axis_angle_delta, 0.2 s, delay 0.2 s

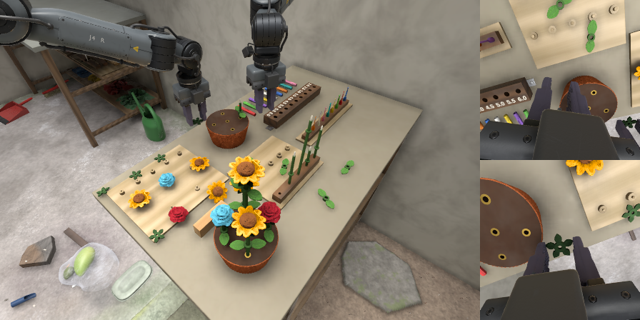R 33 -70 104, 0 0 -100, 27 -96 0, 37. L 127 121 164, 5 0 -100, 4 -100 0, 25. Base. Camera 723 -150 601, -67 22 -71, 32 95 -2

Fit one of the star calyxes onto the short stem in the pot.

right position: 1.2 8.1 4.4; rotation: -0.01 -0.02 -1.00 12.8; gripper: 2.7
left position: 8.7 4.7 -1.5; rotation: 0.01 -0.99 -0.14 10.5
base: 0.0 0.0 0.0
